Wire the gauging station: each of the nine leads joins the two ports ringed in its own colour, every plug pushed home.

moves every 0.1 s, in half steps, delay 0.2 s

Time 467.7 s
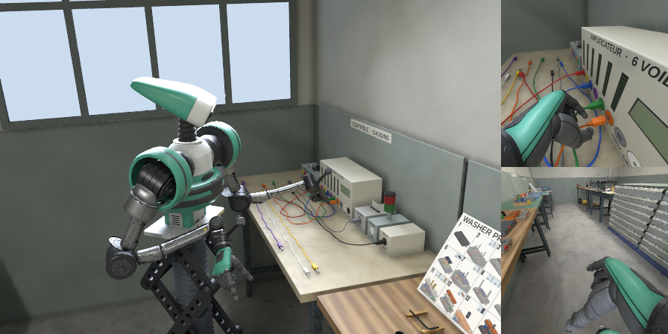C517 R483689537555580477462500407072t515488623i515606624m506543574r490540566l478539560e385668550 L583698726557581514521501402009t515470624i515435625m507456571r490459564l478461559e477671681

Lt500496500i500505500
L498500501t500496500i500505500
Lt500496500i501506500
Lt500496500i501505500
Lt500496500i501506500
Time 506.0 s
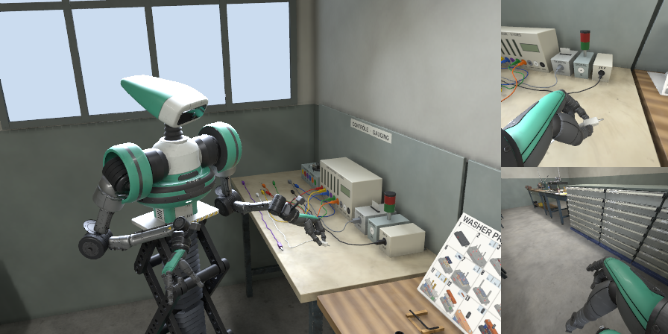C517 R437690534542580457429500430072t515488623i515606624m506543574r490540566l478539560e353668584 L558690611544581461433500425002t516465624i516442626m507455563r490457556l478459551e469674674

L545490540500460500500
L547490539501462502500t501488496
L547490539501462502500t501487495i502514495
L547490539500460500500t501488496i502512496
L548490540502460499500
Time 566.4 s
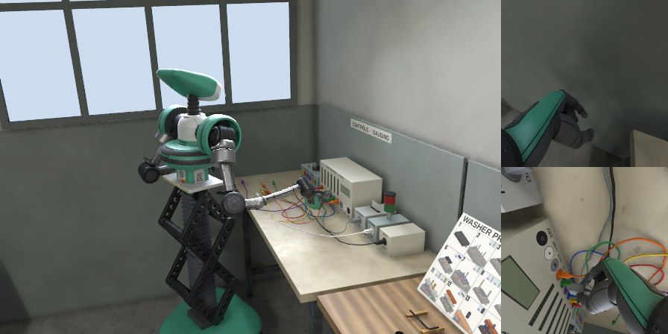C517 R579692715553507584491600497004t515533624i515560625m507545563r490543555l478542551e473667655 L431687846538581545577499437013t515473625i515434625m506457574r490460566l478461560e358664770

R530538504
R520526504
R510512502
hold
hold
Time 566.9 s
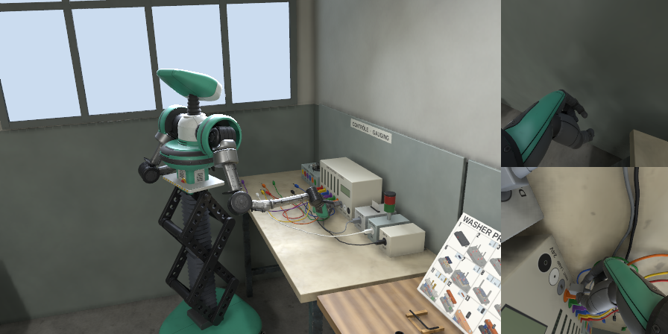C517 R587700715555507584490599498004t515533624i515560625m507545563r490543555l478542551e479668659 L431687847538581545577499437013t515473625i515434625m506457574r490460566l478461560e358664770

hold
R507498502500504497500
R513498502499510493500
R514498504499510493500
R510498505500508497500
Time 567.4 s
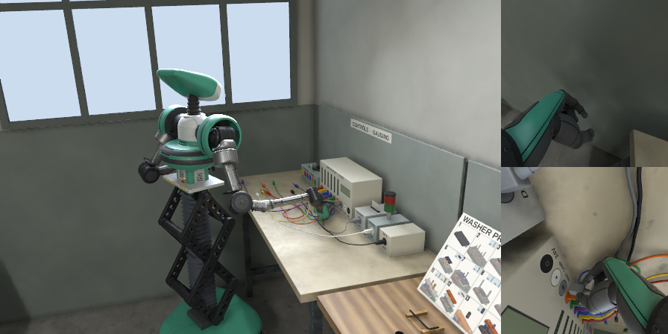C517 R588700715556506582491600499004t515533624i515560625m507545563r490543555l478542551e479668659 L431687846538581545578499437013t515473625i515434625m506457574r490460566l478461560e358664770

R505498503500504500500
R504500502
R503502500
R503504500
R501504502
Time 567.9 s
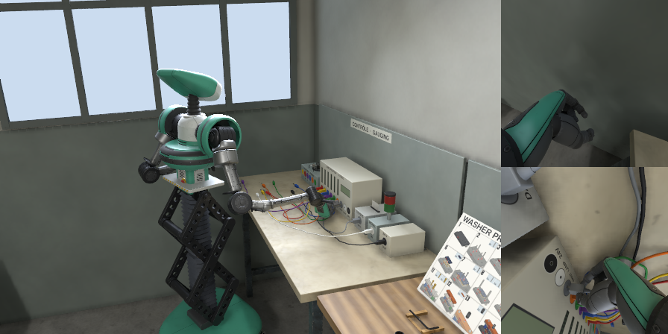C517 R590700716560505580493600498004t515533624i515560625m507545563r490543555l478542551e479669661 L431687846538581545578499437013t515473625i515434625m506457574r490460566l478461560e358664770

hold
R501500504
R501500504500498500500
R501498504500496500500
R503498503500494500500
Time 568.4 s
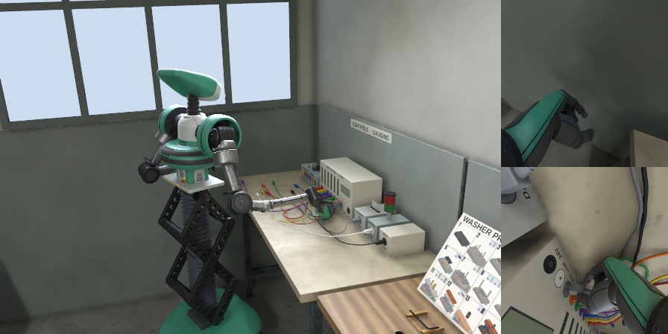C517 R590701716560505580494600498004t515533624i515560625m507545563r490543555l478542551e479669661 L431687846538581545578499437013t515473625i515434625m506457574r490460566l478461560e358664770

R504500502500494500500
R504500499500492500500
R506500498500490500500
R507498496500488500500
R506498498500492500500
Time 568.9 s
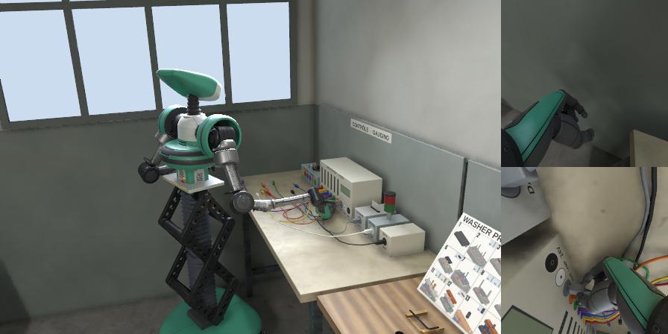C517 R590701716555505584494600498004t515533624i515560625m507545563r490543555l478542551e482668660 L431687846538581545577499437013t515473625i515434625m506457574r490460566l478461560e358664770

hold
R504500502
hold
Rt503523491i504478491
R504496499497500500500t503525490i504476490
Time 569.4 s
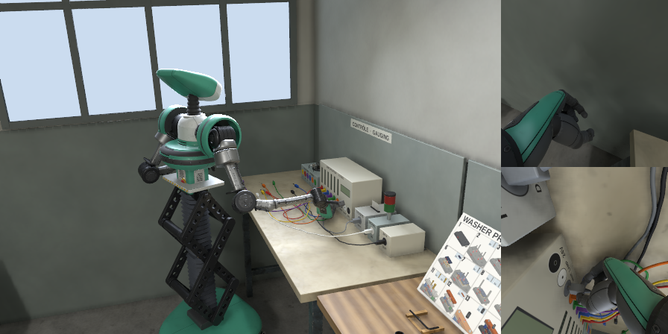C517 R590701716552505586493600498004t515533624i515561625m507545563r490543555l478542551e483667660 L431687846538581545578499437013t515473625i515434625m506457574r490460566l478461560e358664770

R506492498494500500500
R507490499496500501500i502475489
R507492499497500503500
Rm500500499
hold
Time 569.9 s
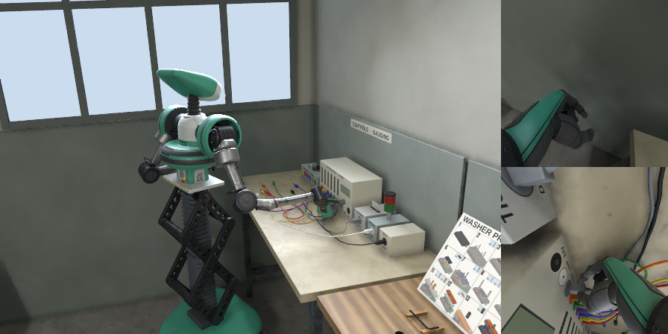C517 R591700715551509585492600495003t513535623i522561626m507545563r490543555l478542551e484667659 L431687846538581545578499437013t515473625i515434625m506457574r490460566l478461560e358664770

hold
R508494503503500503500t506530486i500468484
R512490505502502506500t507532485i501467482
R511490504501502504500t507532485i502466482
hold
hold
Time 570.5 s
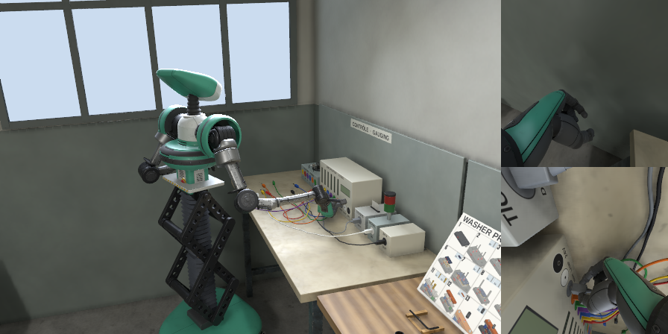C517 R592699715552510585488599496003t511535623i517561626m507545562r490543555l478542551e486666660 L431687846538581545577499437013t515473625i515434625m506457574r490460566l478461560e358664770

R510494505503500503500t509535483i507464481
R514492504501500507500t509536482i507463480
R514492504501502504500
Rt510536482
hold
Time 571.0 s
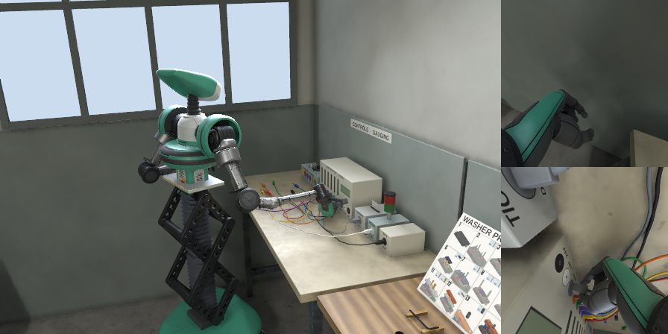C517 R592699715551512585484599496002t509536623i515561625m507545562r490543555l478542551e488665660 L431687846538581545577499437013t515473625i515434625m506457574r490460566l478461560e358664770

hold
R507498505500500494500
R504500505499498490500t510535483i508463481
R501502504500498487500
R500502503500500487500t509534484i507464482
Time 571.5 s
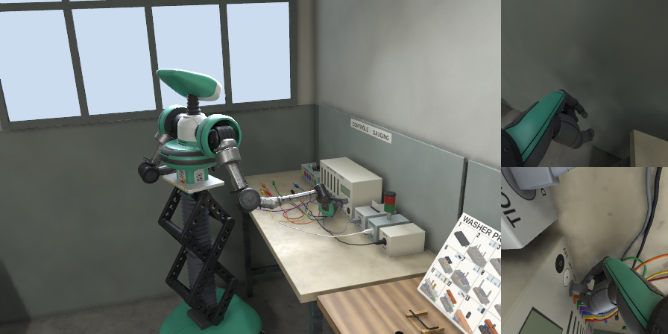C517 R592699715551511585486599496002t510536623i515561625m507545562r490543555l478542551e487666660 L431687846538581545578499437013t515473625i515434625m506457574r490460566l478461560e358664770

R500500503
hold
R500498503
hold
Rt508531486i506467484
Rt507524491i504474489
R500500500t506519494i503479492
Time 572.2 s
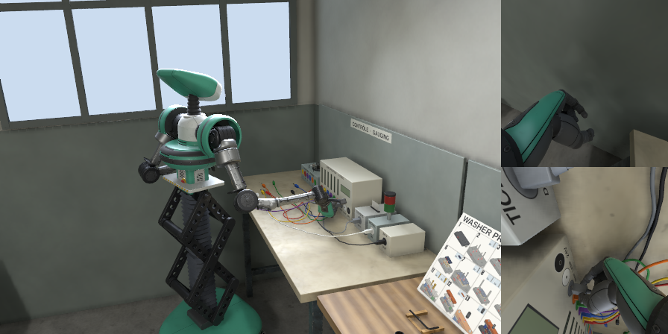C517 R592700715552508585491600495002t510536623i516561626m507545562r490543555l478542551e485666660 L431687846538581545578499437013t515473625i515434625m506457574r490460566l478461560e358664770

Rt506515495i503482494
Rt505513496i502485495
Rt505512497i501487496
Rt505510497i501488496
Rt504510498
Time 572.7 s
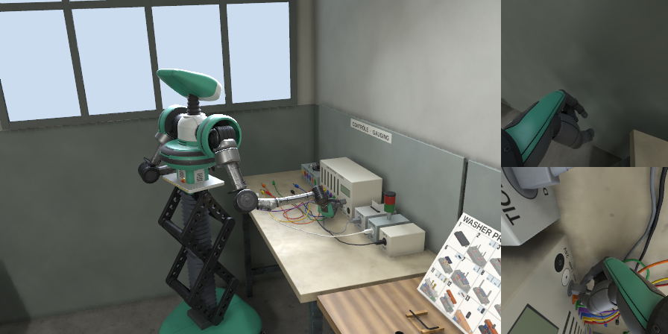C517 R592700715552508585492600495004t511534624i516562626m507545562r490543555l478542551e485666660 L431687846538581545578499437013t515473625i515434625m506457574r490460566l478461560e358664770

Rt505518495i503481494m499500502r500499501l500499501
Rt506526490i504474489
R503500500501500502500t506527489i504473488m500500501r500500501l500500501
R506500500501500504500m500500499r500501500
Rl501501500
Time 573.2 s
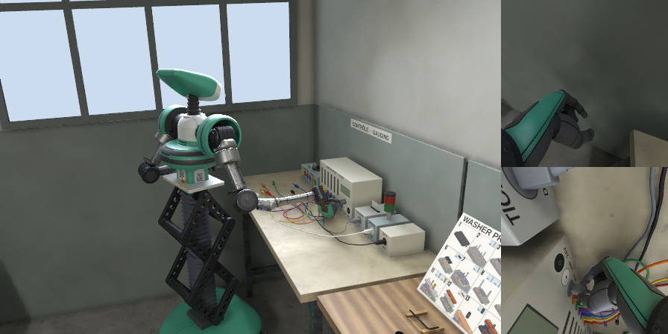C517 R592700715552508585491600496003t511534624i517561626m506545564r490542556l478541551e485666660 L431687846538581545578499437013t515473625i515434625m506457574r490460566l478461560e358664770

R504498502498500501500
hold
hold
R508496501503500503500
R513494502505500509500t508532485i504466483
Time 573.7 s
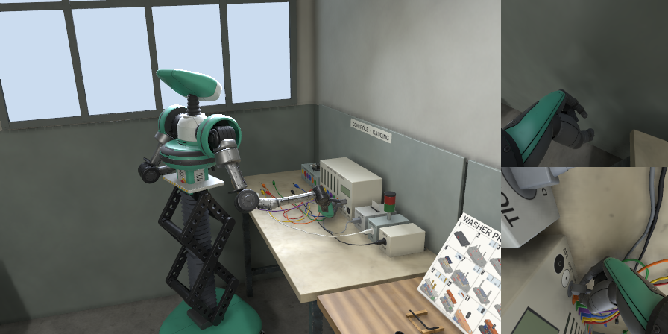C517 R592700715552510585489599495003t510535624i518561626m506545563r490543556l478542551e486666660 L431687846538581545577499437013t515473625i515434625m506457574r490460566l478461560e358664770

Rt509534484i505465482
Ri505464481l500500499
R508494503502502499500
hold
hold
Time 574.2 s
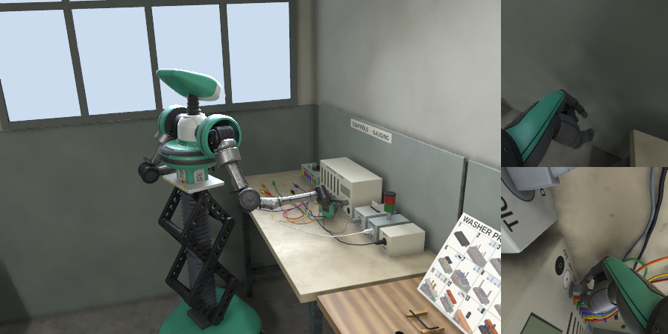C517 R592700715551510585485599498002t508536623i516561626m506545563r490543556l478542551e488666660 L431687846538581545577499437013t515473625i515434625m506457574r490460566l478461560e358664770

R514494504501500502500t511535483i507462480
R517492504502502506500t511537481i507461478
R517492504502502506500
hold
hold
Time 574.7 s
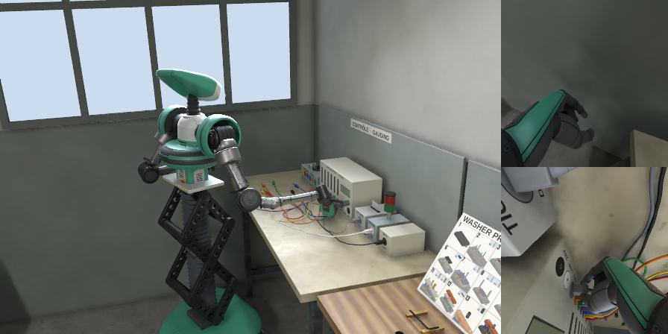C517 R593700715551511585480598499001t507538623i516562626m506545563r490543556l478542551e489665661 L431687846538581545577499437013t515473625i515434625m506457574r490460566l478461560e358664770

hold
R515490508503502500500
R518488508505502503500
R518490506505502503500
R516494500
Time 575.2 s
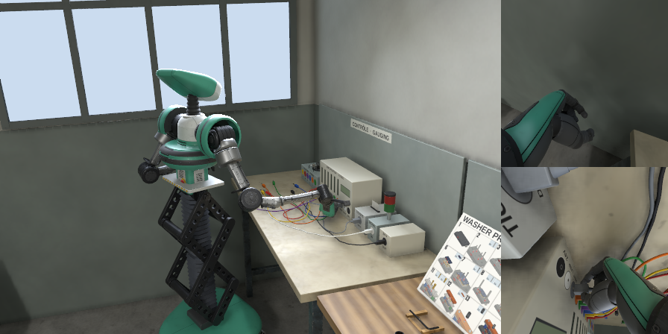C517 R594699715551511585478598500000t507539622i516563626m506545563r490543556l478542551e491665661 L431687846538581545577499437013t515473625i515434625m506457574r490460566l478461560e358664770

R514494501502500499500
R512492505
hold
R512492505
R512492505
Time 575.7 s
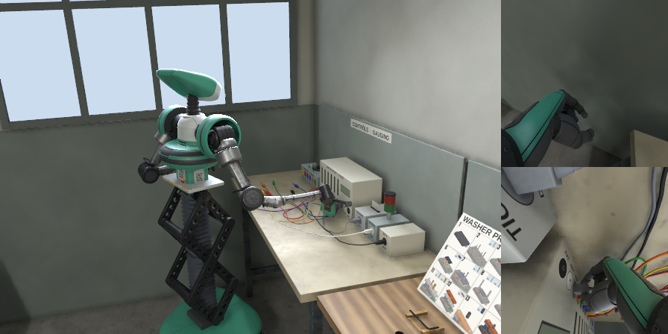C517 R594699715551511585476597501000t506539622i516564626m506545563r490543556l478542551e492664661 L431687846538581545577499437013t515473625i515434625m506457574r490460566l478461560e358664770

R512492505500502497500
hold
hold
R510494505499500493500t513533483
R507496505498500489500t513532484i508459479
R505498506495500485500
